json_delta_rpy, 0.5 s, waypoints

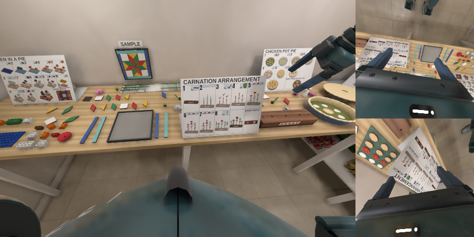R 519 -428 325, 29 28 -92, -92 34 -19, 110. L 353 2 549, 0 0 -100, 0 100 0, 110. Base. Head 0 46. Camera 110 0 536, 70 0 -72, 0 -100 0

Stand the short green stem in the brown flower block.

{"right": {"position": {"x": 35.2, "y": 26.7, "z": 21.5}, "rotation": {"roll": 0.8, "pitch": 4.7, "yaw": -28.5}}, "left": {"position": {"x": 3.0, "y": 3.1, "z": -3.2}, "rotation": {"roll": 0.5, "pitch": 0.0, "yaw": 0.5}}}
